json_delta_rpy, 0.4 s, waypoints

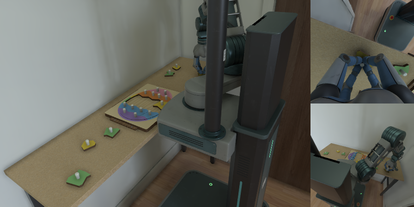R 263 -407 836, 0 0 -100, 42 91 0, 8, tips 0 -13 156, 13 0 156, 0 14 157, -15 0 156. Base. Camera -339 800 1454, 53 -67 -52, -81 -58 -8

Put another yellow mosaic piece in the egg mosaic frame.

{"arm": {"position": {"x": 5.3, "y": 29.3, "z": 39.5}, "rotation": {"roll": -0.1, "pitch": -0.1, "yaw": -7.7}, "grip": 0.00, "thumb": {"thumb_x": 0.0, "thumb_y": 7.2, "thumb_z": -3.7}, "index": {"index_x": -10.6, "index_y": 0.0, "index_z": -4.7}, "middle": {"middle_x": 0.0, "middle_y": -11.7, "middle_z": -5.7}, "ring": {"ring_x": 10.1, "ring_y": 0.0, "ring_z": -5.3}}}
